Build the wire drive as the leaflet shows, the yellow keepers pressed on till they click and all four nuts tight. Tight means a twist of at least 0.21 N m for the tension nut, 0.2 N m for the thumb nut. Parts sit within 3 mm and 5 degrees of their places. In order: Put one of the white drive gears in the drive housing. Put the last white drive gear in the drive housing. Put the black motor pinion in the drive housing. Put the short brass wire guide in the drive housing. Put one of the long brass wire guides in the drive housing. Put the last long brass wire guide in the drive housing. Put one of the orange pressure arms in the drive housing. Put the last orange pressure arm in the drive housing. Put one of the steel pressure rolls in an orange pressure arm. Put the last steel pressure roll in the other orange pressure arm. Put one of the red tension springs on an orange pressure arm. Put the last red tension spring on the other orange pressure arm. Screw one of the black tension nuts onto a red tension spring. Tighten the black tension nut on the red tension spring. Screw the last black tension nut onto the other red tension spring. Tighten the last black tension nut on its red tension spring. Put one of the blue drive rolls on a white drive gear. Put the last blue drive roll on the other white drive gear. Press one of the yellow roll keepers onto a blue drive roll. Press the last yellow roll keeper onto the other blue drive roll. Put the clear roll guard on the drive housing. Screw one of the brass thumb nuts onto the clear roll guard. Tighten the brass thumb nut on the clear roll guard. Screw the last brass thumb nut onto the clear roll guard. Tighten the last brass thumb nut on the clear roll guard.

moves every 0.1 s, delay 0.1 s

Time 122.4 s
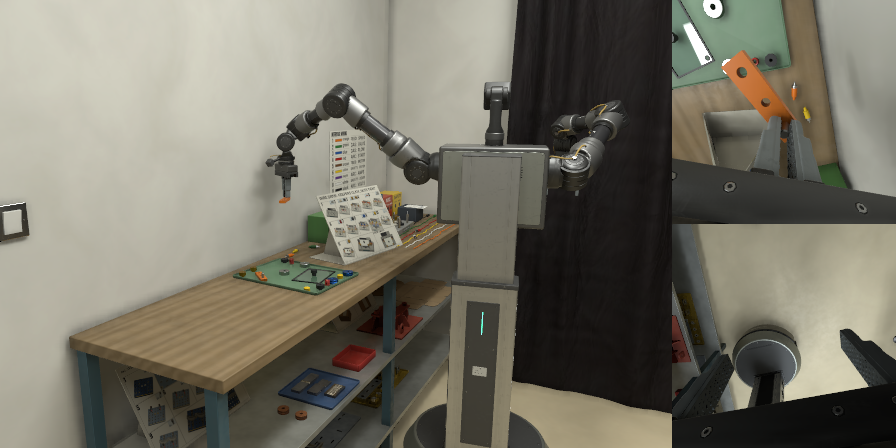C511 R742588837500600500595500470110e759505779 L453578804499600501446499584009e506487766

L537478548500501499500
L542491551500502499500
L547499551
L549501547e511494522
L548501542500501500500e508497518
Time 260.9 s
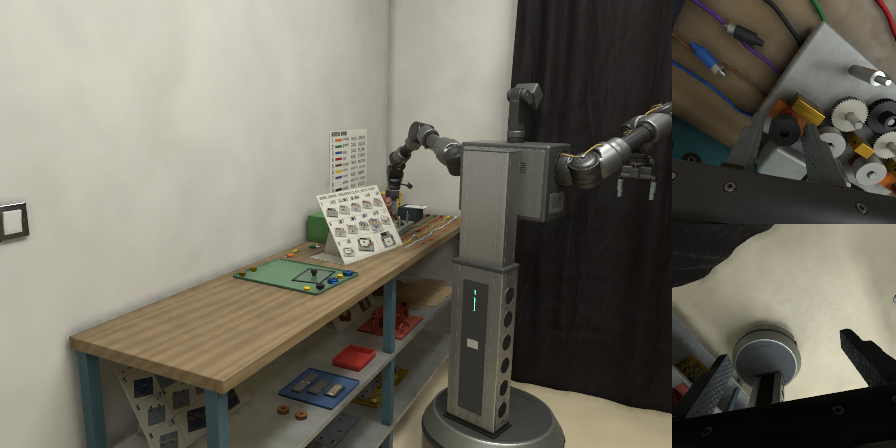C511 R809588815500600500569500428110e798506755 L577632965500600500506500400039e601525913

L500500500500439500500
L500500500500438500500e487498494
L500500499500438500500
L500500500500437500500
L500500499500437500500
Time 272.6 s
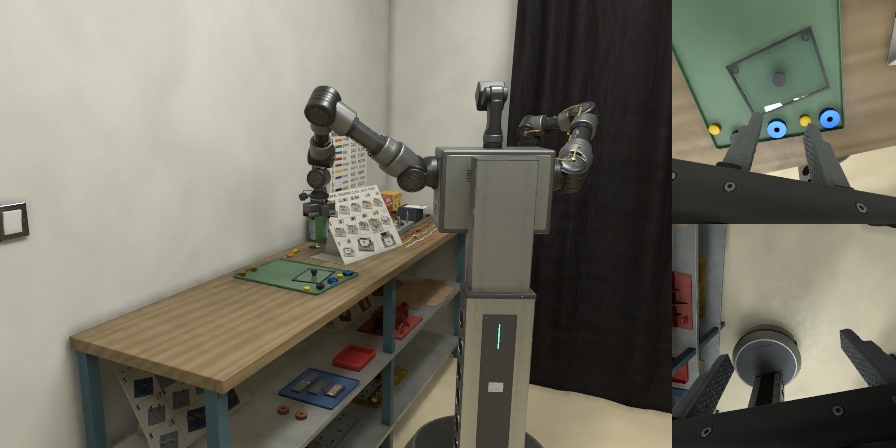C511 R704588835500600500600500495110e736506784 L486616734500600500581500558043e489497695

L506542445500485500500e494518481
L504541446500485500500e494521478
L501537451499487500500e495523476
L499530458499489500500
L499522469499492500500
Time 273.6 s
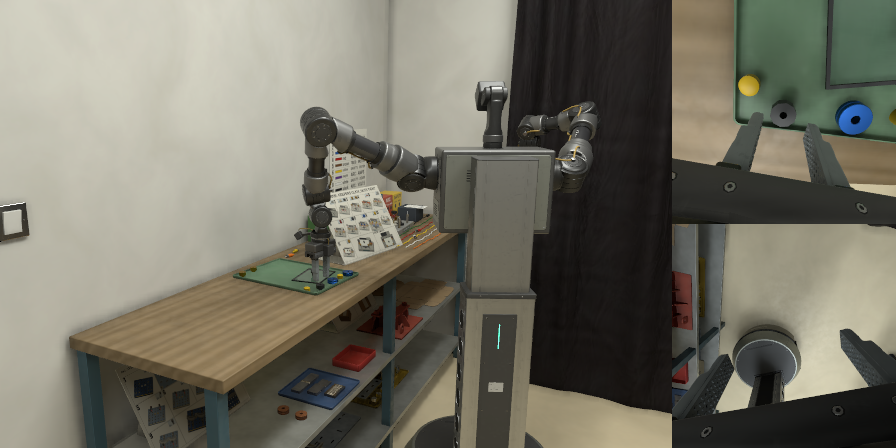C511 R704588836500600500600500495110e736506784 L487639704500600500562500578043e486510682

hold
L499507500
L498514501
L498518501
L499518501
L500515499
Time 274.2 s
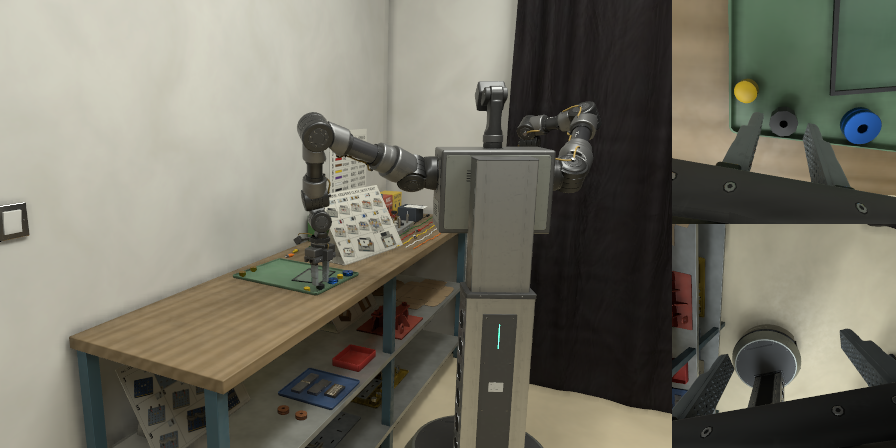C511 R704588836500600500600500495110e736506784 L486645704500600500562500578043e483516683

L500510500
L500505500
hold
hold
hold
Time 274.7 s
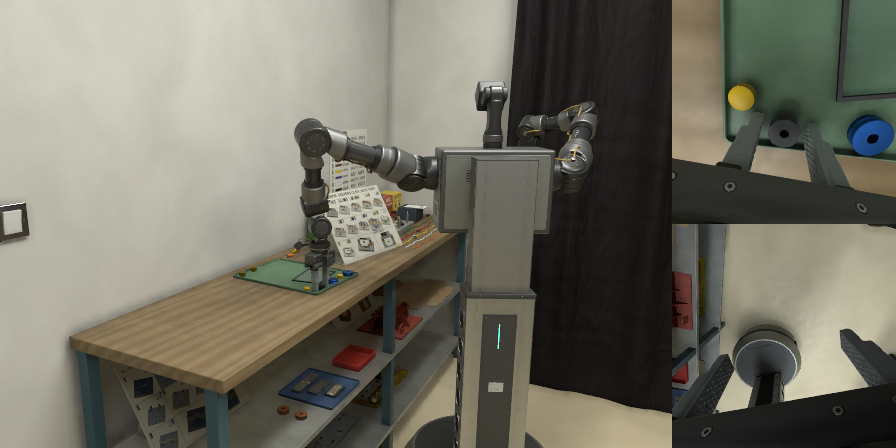C511 R704588836500600500600500495110e736506784 L486648704500600500562500578043e481519684

L500499500500500500460
L500499500500500500460
L500500500500500500461
hold
L500500500
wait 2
L500489500
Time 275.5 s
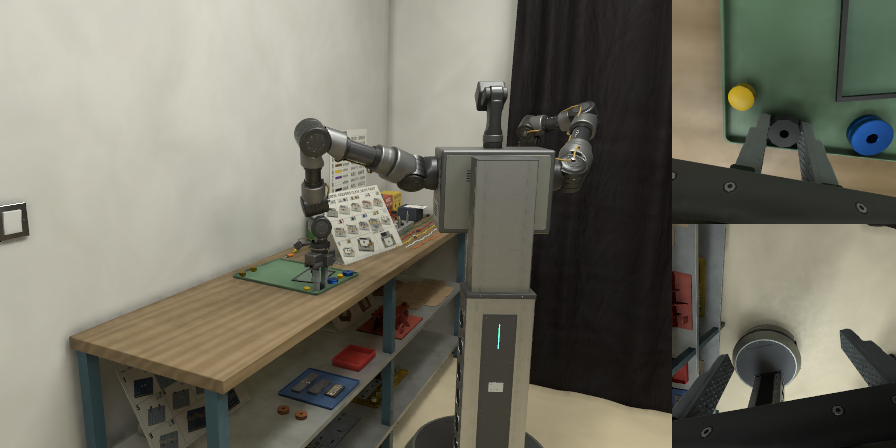C511 R704588835500600500600500495110e736506784 L486648704500600500562500578029e481519684

L499476500500498500500
L493460501500489500500
L486451504500478500500
L476447508500465500500e525457500
L469449510500456500500e523463503
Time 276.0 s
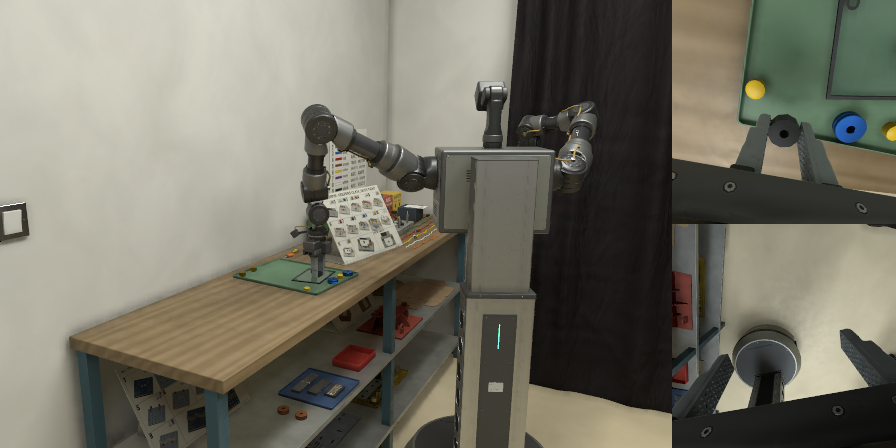C511 R704588835500600500600500495110e736506784 L483631705500600500546500589029e491502683

L464451511500451500500e521468506
L463452511500449500500e519473508
L464452511500449499500
L464451511500449500500
L464451511500449500500
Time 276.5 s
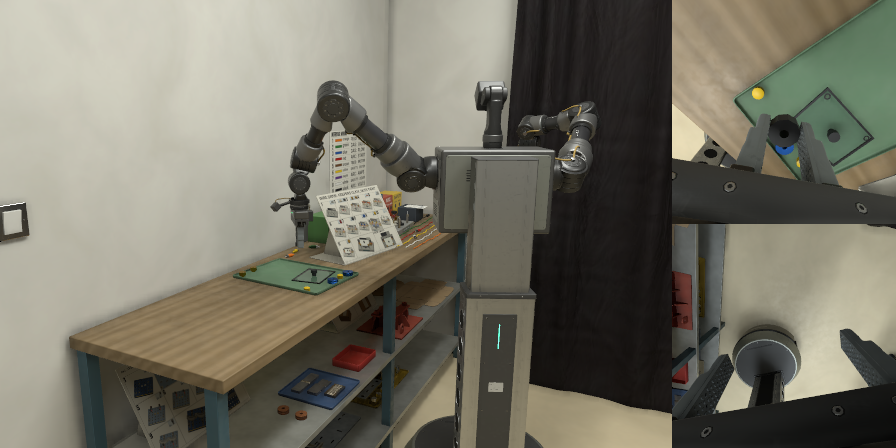C511 R704588836500600500600500495110e736506784 L466607711500600500464500593029e500488686

L464452512500449500500
L465453511500450500500
L467456511500453500500
L471461509500460500500
L477470507500468500500
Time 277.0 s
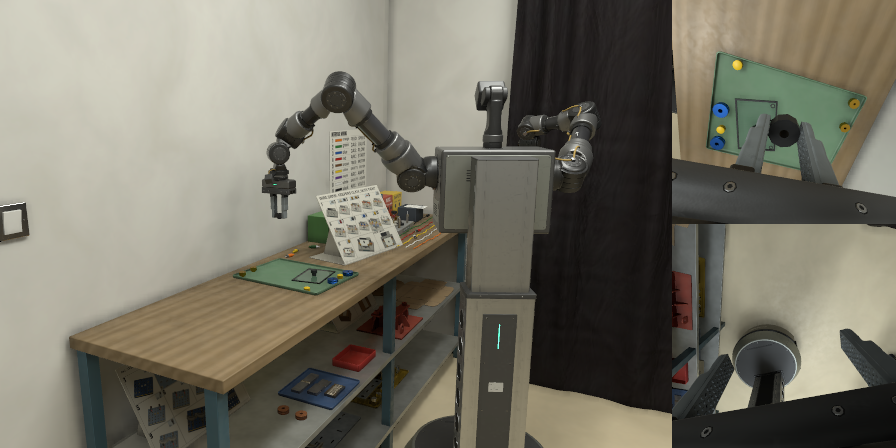C511 R704588836500600500600500495110e736506784 L449584716500600500407500536029e502484692

L484480504500478500500
L490487503500486500500
L495494501500493500500
hold
L500500500
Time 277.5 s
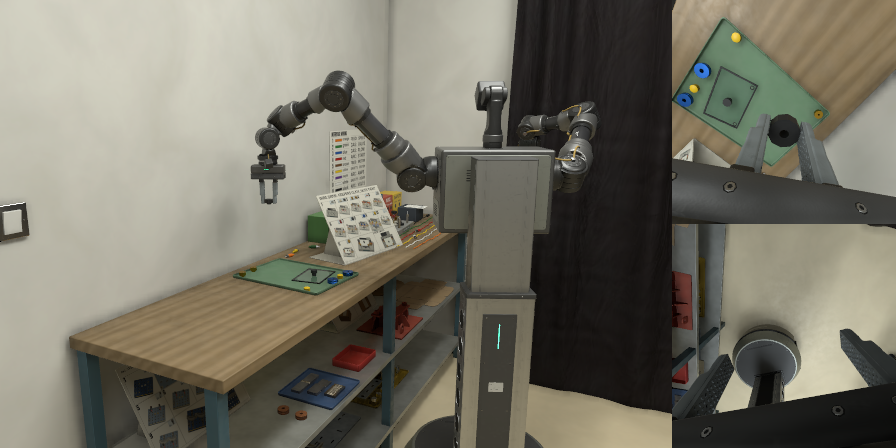C511 R704588836500600500600500495110e736506784 L443576718500600500400500507029e501484694

hold
hold
B502500498
B507500490
B515500478
B523499466
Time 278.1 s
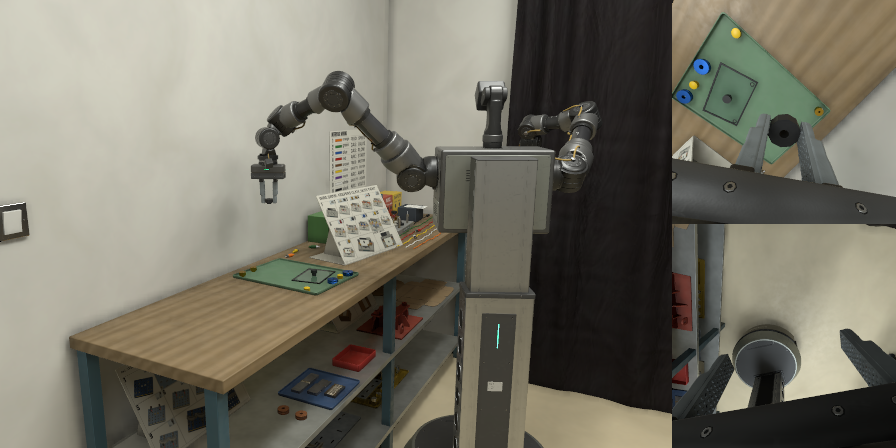C511 R707588835500600500600500492110e738506784 L443576725500600501401500510029e501484700

R503503503 L502499505 B531499455
B538498446
L502499503 B544497437
B550497429
R502500500 L502499502 B553496426
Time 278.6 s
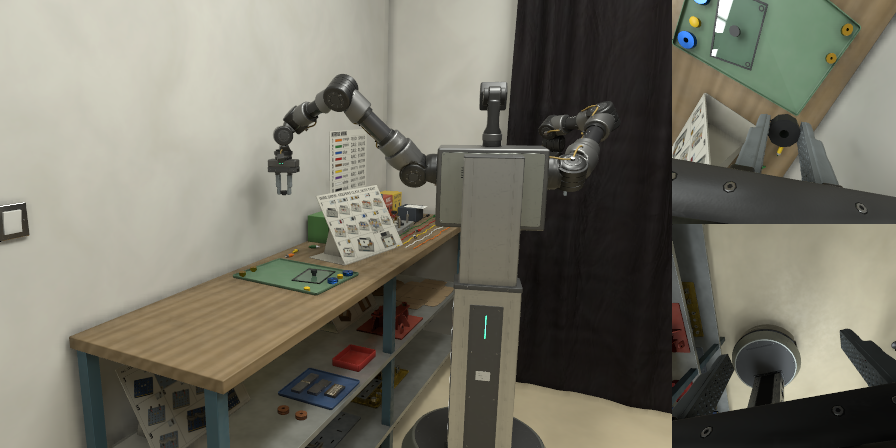C511 R737588837500600500596500472110e757506780 L456576783500600500405500530029e507484746

B556496421
L502499502500501500500 B557495418
B559496419
B558496420
B555496423
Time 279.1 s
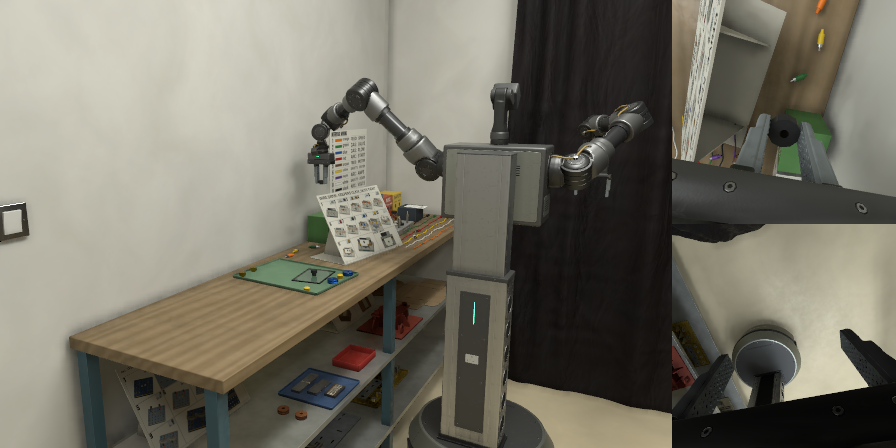C511 R779588829500600500584500446110e781506768 L494576858500600500418500557029e532484808

B552496425
B547497433
L499499497 B542497441
B536498450
R498499499 L498500497 B530498460
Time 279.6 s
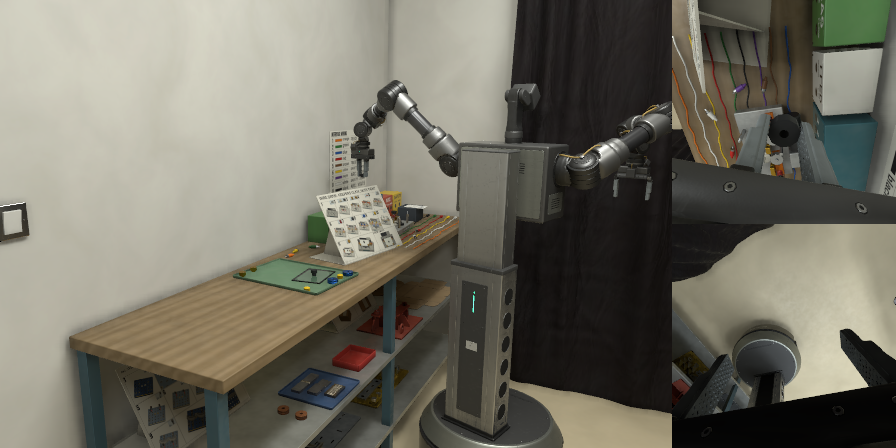C511 R810589813500600500569500427110e797506753 L540576909500600500433500575029e565484851

B522499471
L497500498 B513499481
R498498500
L496500497
R497498499
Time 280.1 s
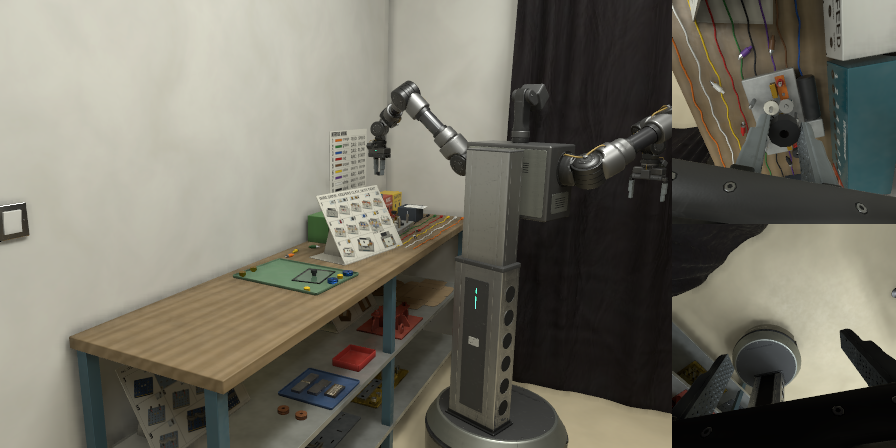C511 R817588809500600500565500424110e801506750 L552576919500600500438500578029e575484860

hold
L502500501500499500500
L502499501
hold
hold
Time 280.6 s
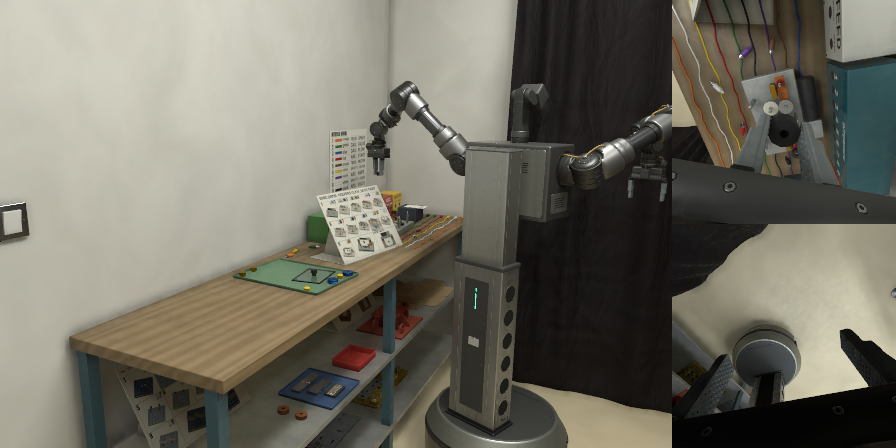C511 R817589809500600500564500424110e801506750 L553576919500600500437500578029e574484860

hold
hold
hold
L502506500500488500500 B500500500
L503514501500476500500
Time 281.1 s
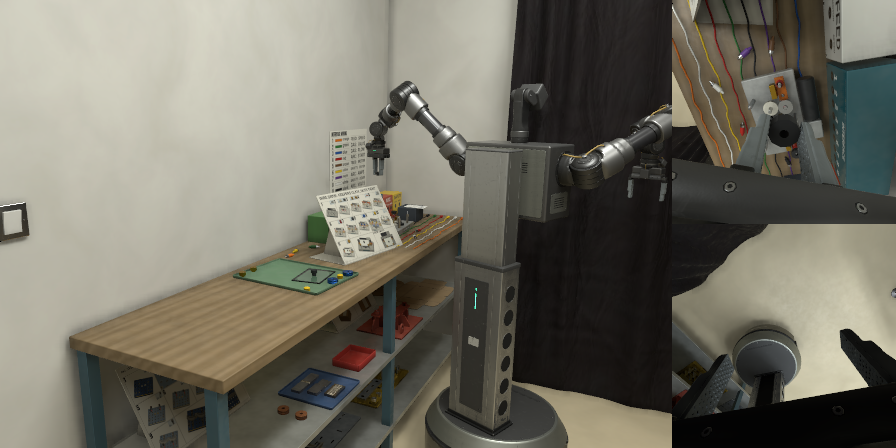C511 R817588808500600500564500424110e801506750 L552576919500600500434500575029e574484860

L505522501500462500500
L505526502500454500500
L506529502500450500500
L507530502499450500500
L507533501499451500500
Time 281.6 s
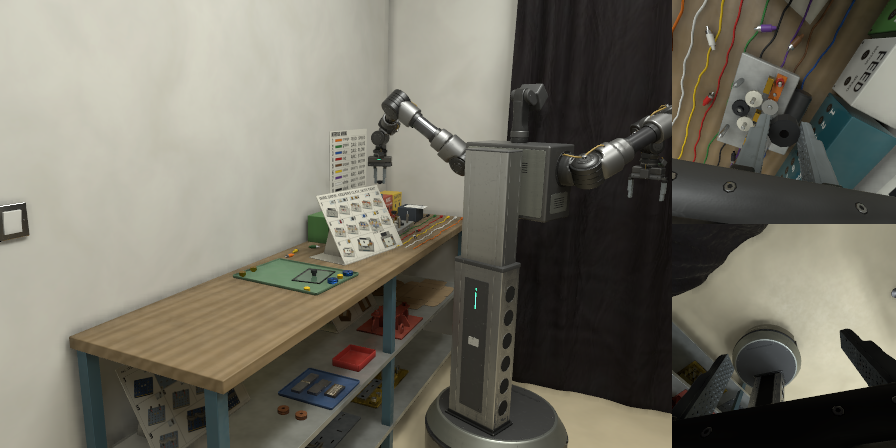C511 R816588808500600500564500424110e801506750 L555589920500600500400500509029e564495861

L506539501500455500500
L504549501500470500500e483532509
L502557500500485500500e487532513
L501555500
L500545500
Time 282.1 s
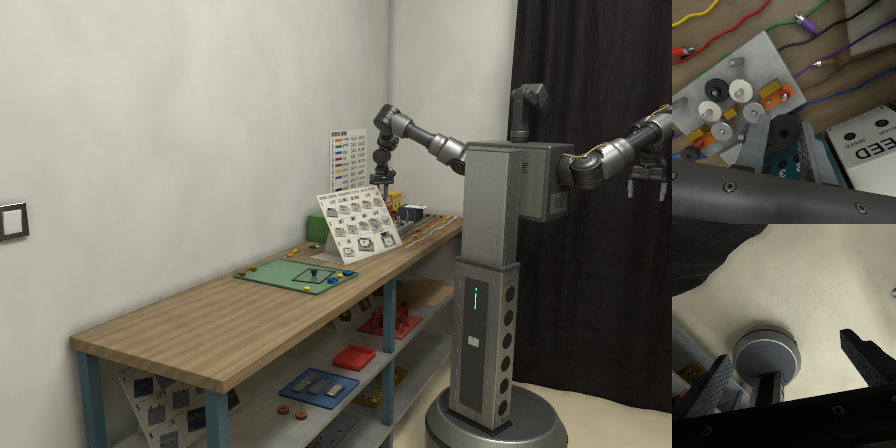C511 R816588808500600500564500424110e801507750 L557614920501600499407500464029e556511866

L500530500
L500519499
L500508500
hold
hold
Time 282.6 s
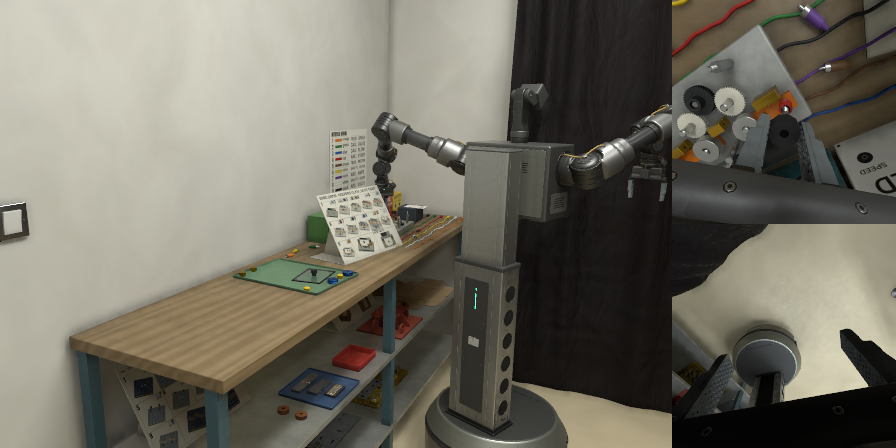C511 R816588808500600500564500423110e801506750 L557623920500600500407500464029e555517869

hold
L500508499
L500515498
L500515499
L500510500
L500506500500502500500
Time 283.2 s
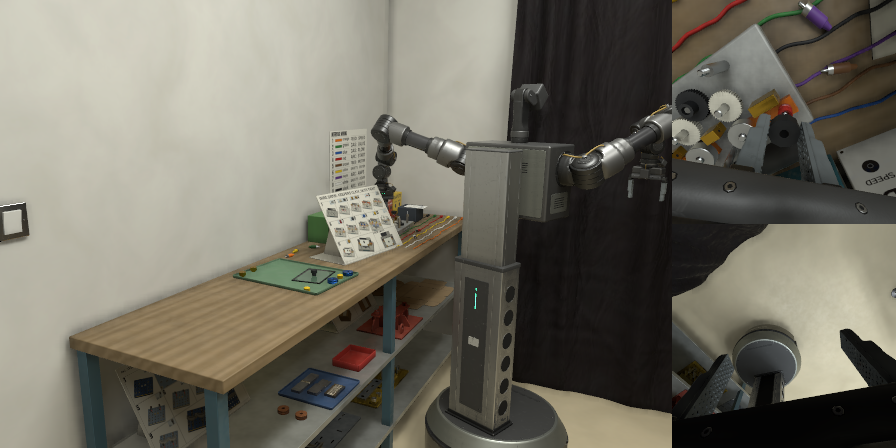C511 R816588808500600500564500424110e801506750 L557628920500600500407500464029e555520870

L500505500500504500500
L500504500500510500500
L500504500500516500500
L500506499500518500500
L500508499500516500500
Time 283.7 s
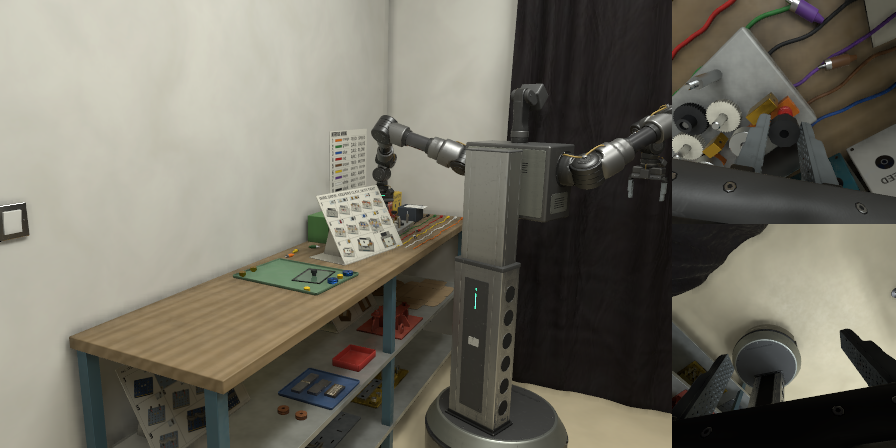C511 R816588808500600500564500424110e801506750 L557630920500600500401500483029e555520872

hold
L501502499500504500500
hold
hold
L501502499500524500500
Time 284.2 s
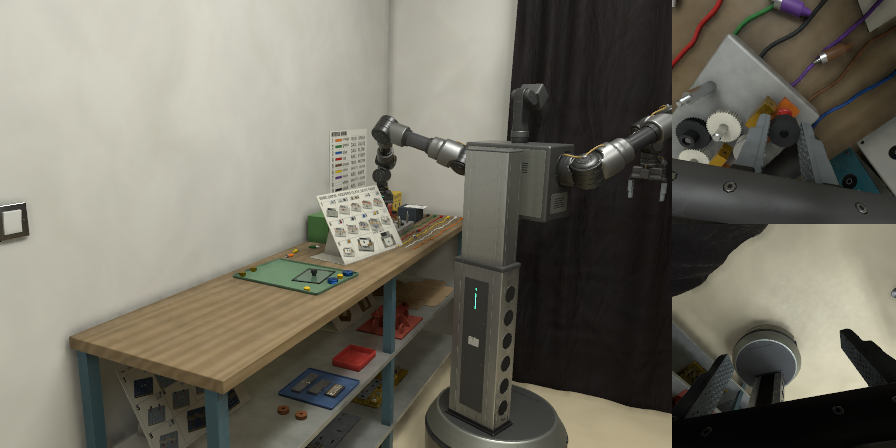C511 R816588808500600500564500424110e801506750 L557631920500600500400500492029e556520873

L501502499500548500500
L501502499500563500500
L500502498500564500500
L500502498500564500500
L500502498500565500500
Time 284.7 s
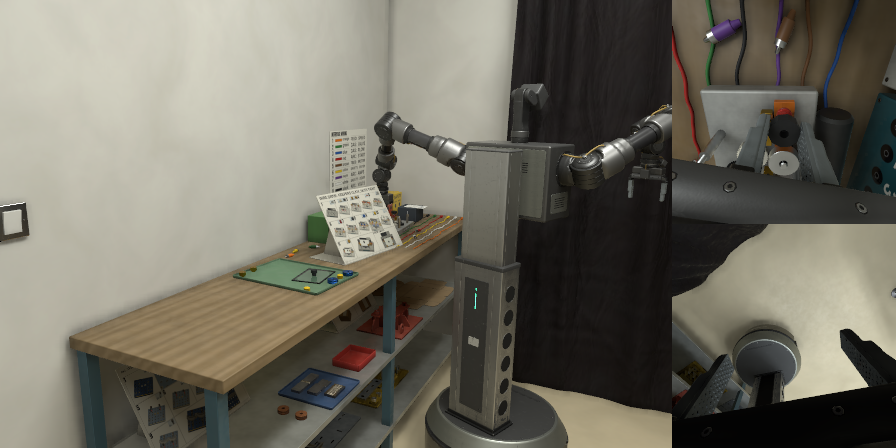C511 R817588808500600500564500423110e801506750 L557631920500600500435500576029e560515876

L500502498500565500500
L500502498500564500500
L499502499500564500500
L499502499500565500500
L499502499500564500500
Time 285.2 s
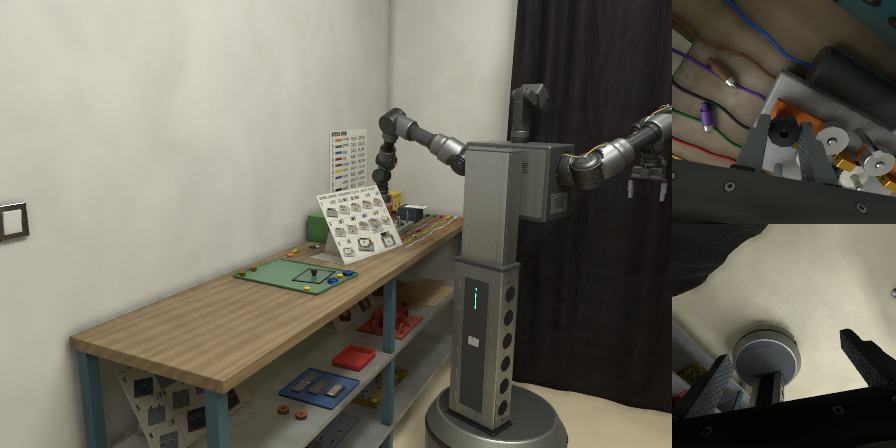C511 R817588808500600500564500423110e801506750 L557631920500600500539500592029e566511882

L499502499500564500500
L499502499500565500500
L499502500500565500500
L499502500501564500500
L499502500501564500500
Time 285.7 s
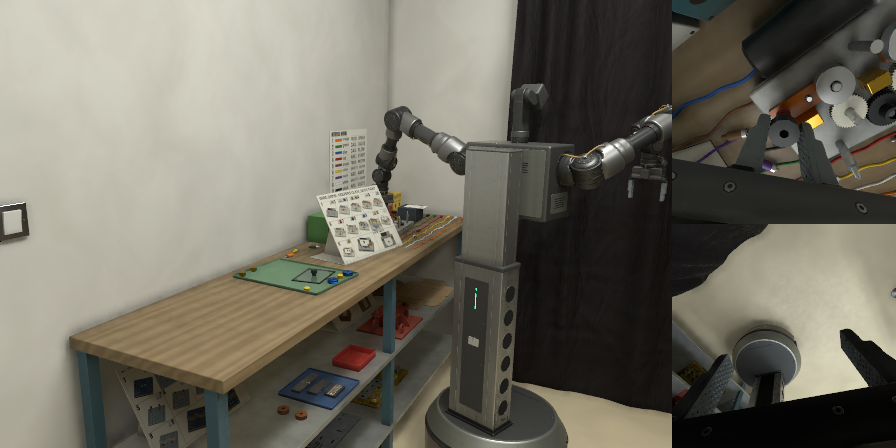C511 R817588808500600500564500424110e801506750 L557632920500600500600500508029e572508887

L499502500500564500500
L499502500500565500500
L499502500500565500500e511500511
L499502501500564500500
L500502501500565500500
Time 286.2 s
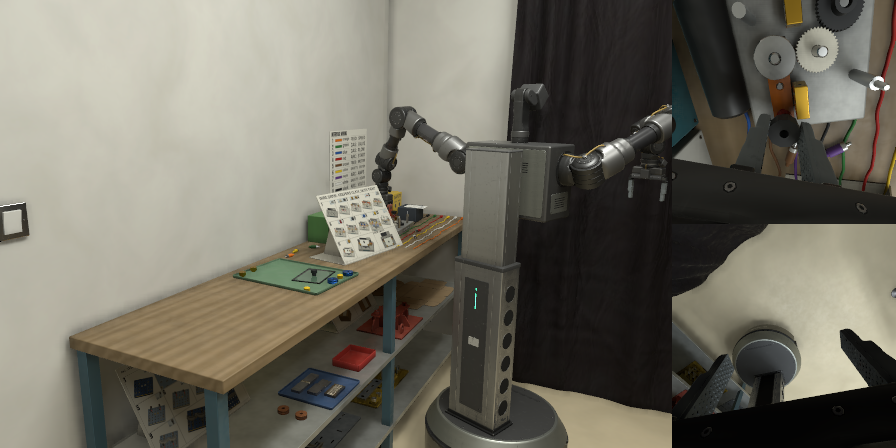C511 R817588808500600500564500424110e801506750 L556632920500600500553500415029e578507893

L500502501500561500500
L500502500500540500500
hold
L500502500500503500500
hold
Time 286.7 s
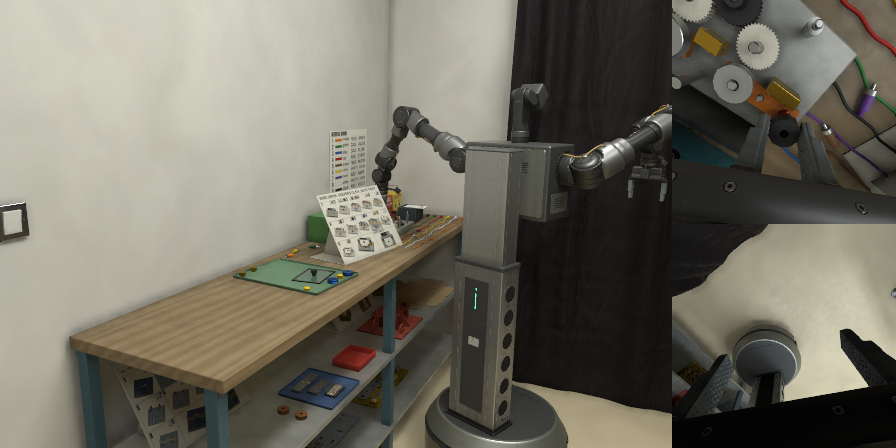C511 R816588808500600500564500424110e801506750 L556632920500600500499500400029e582507896

hold
L500502500500500500510
hold
hold
hold
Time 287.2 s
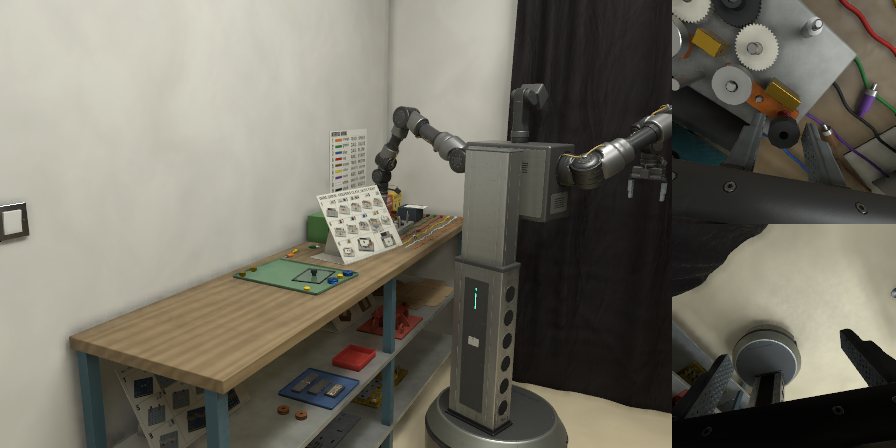C511 R816588808500600500564500424110e801506750 L556632920500600500498500400039e582508896

L500499500500487500500
L500499500500464500500
L500499500500445500500
L499500500500438500500
L499500499500436500500
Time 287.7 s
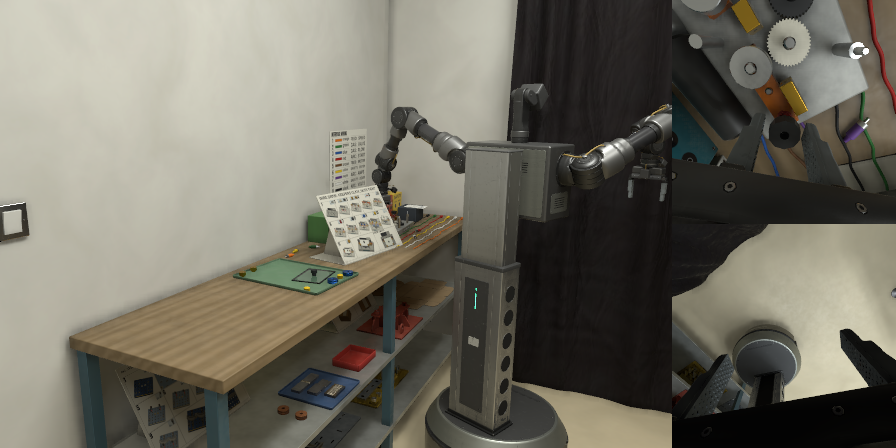C511 R816588808500600500564500424110e801506750 L556632920501600500557500418039e578507893

L500500499500436500500
L500499499500436500500
L500499500499436500500
L500499500499435500500
L501500500499436500500
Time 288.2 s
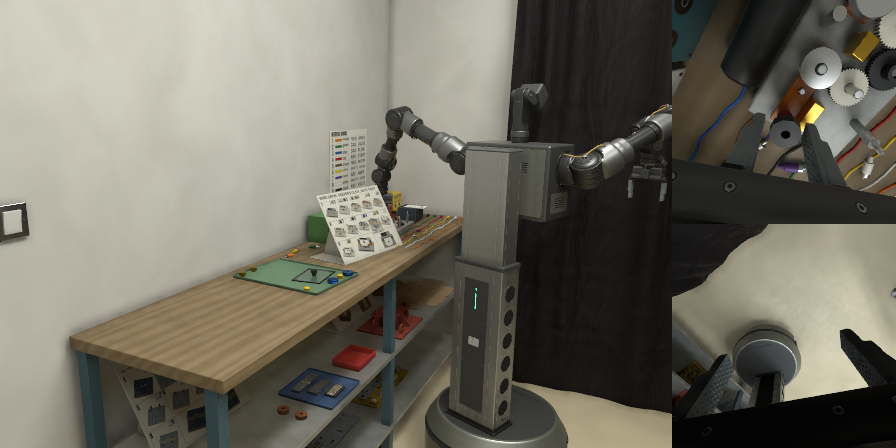C511 R816588808500600500564500424110e801506750 L556632920501600500599499514039e572508887

L500500499500437501500
L500500499500437501500
L500500499500437500500
L501500500500437500500
L501500500500436500500e486510488
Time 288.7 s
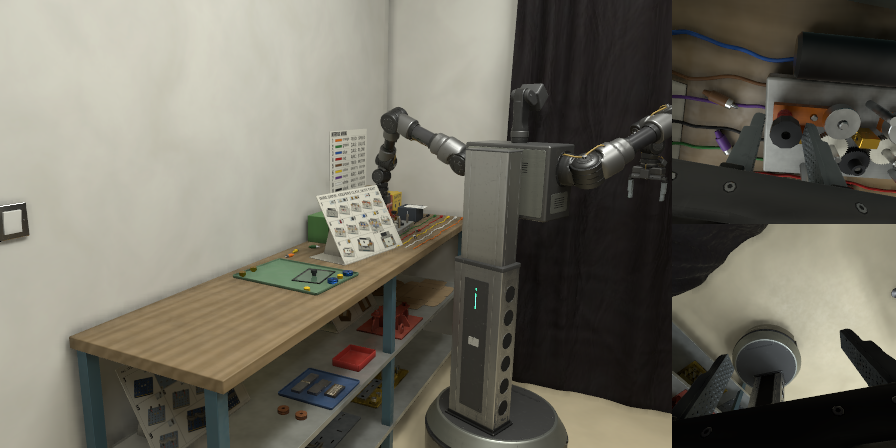C511 R816588808500600500564500424110e801506750 L556632919500600500534500594039e566511881

L501499501499436500500
L500499500499436500500
L500499500500436500500
L501500500500436500500
L501500500500436500500
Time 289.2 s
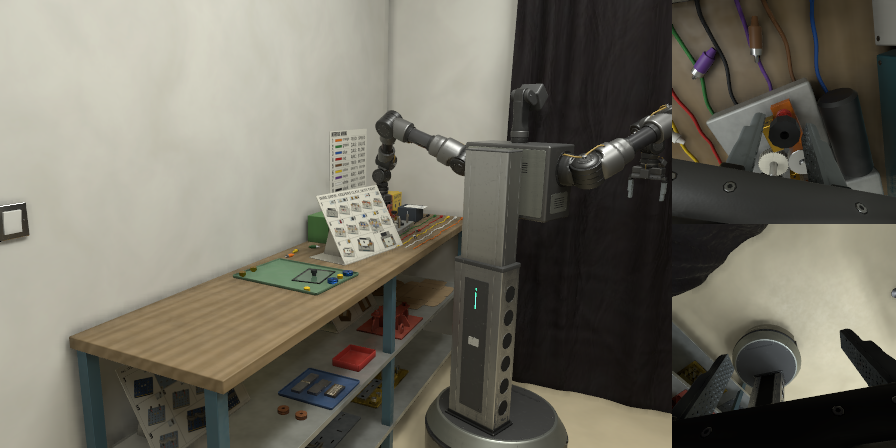C511 R816588808500600500564500424110e801506750 L557632920500600500432500573039e559516876

L500500500499437500500
L500500500500437500500
L500500501500436500500
L500499500500436500500
L500499500500449500461
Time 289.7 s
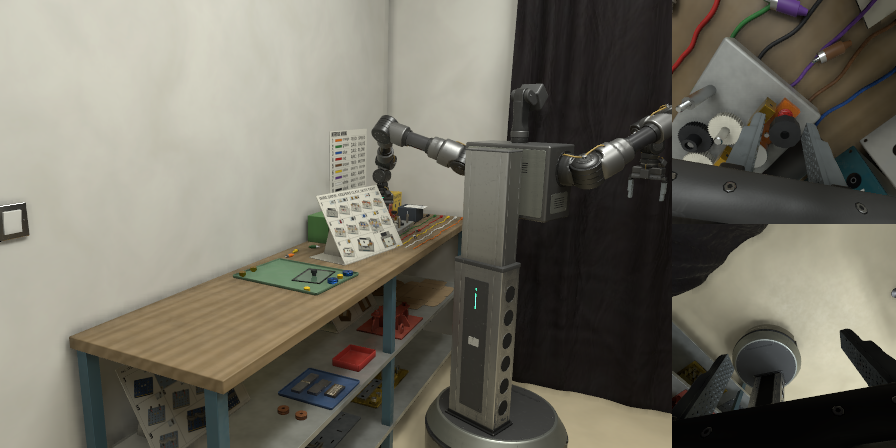C511 R816588808500600500564500424110e801506750 L557632920500600500404500473039e555521872

L499500500500473500500
hold
hold
hold
hold
L500500500500513500500
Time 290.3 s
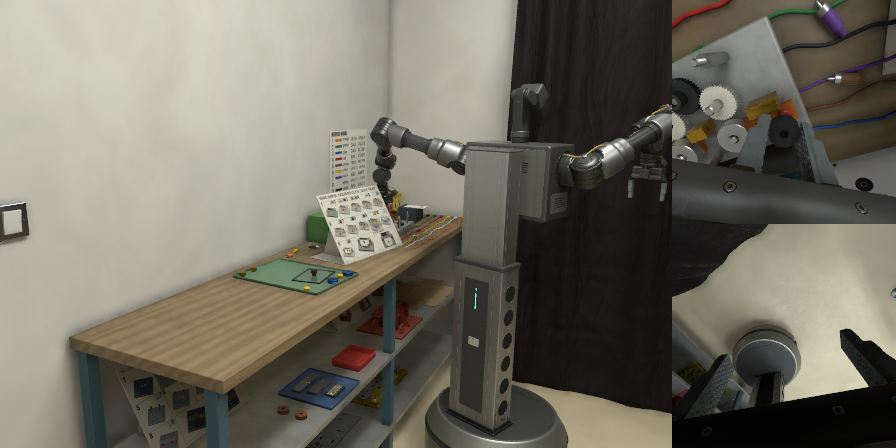C511 R816588808500600500564500424110e801506750 L557632920500600500413500451029e554522871

L501500500500536500500
L501500500500555500500
L501500500500562500500
L501500499500563500500
L500500499500563500500
